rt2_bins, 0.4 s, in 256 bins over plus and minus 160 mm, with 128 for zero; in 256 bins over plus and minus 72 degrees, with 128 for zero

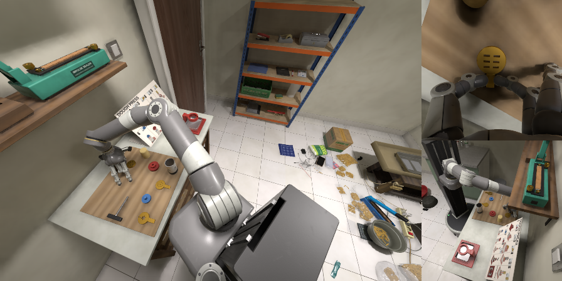R 681 193 819, 0 -1 -100, -91 40 0, 10, tips 0 -19 159, 30 112 167, 0 14 161, -30 112 167. Base. Camera -7 104 1626, 44 -43 -79, -71 -71 0

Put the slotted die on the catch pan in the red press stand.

0 128 128 135 129 128 128 255 128 128 128 128 123 131 128 128 128 128 123 131 128 128 128
